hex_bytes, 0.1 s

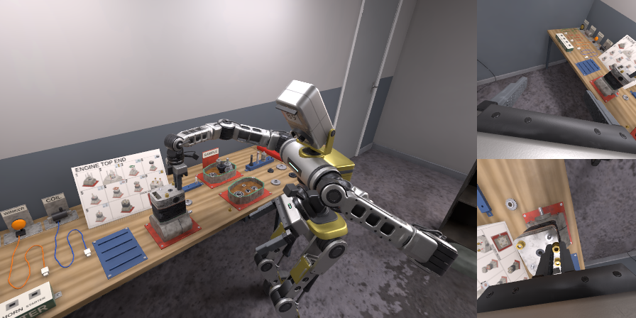R -239 634 919, 0 100 0, 60 0 -80, 13. L 69 472 491, -82 58 -7, -8 -1 100, 110. Base. Camera 893, 2 47 88, 100 -4 0

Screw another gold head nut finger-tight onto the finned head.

8567B081B800800800FFF800800800800800800000800800800
